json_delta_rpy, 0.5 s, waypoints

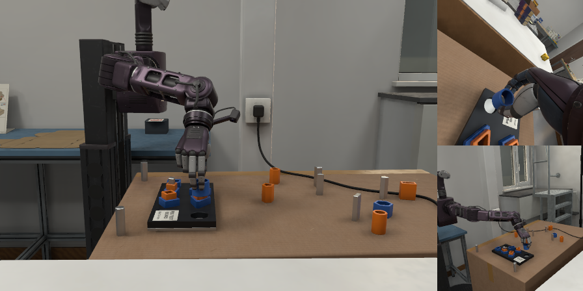R 354 -682 96, 0 0 -100, -4 -100 0, 32, tips 12 14 105, 20 59 105, 6 58 105, -9 36 48, -18 35 43. Base. Camera 466 -1458 321, -9 98 -19, 100 9 1

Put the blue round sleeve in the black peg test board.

{"arm": {"position": {"x": -1.0, "y": -1.0, "z": -40.9}, "rotation": {"roll": 0.1, "pitch": -0.5, "yaw": -0.5}, "grip": 0.21, "thumb": {"thumb_x": 0.5, "thumb_y": 8.9, "thumb_z": -1.1}, "index": {"index_x": -0.3, "index_y": -3.3, "index_z": 0.4}, "middle": {"middle_x": -0.4, "middle_y": -4.1, "middle_z": -1.4}, "ring": {"ring_x": 0.3, "ring_y": -0.2, "ring_z": 0.2}, "little": {"little_x": 0.5, "little_y": -0.5, "little_z": 0.3}}, "base": {"forward": -0.1, "left": 0.1, "turn_left": -0.1}}
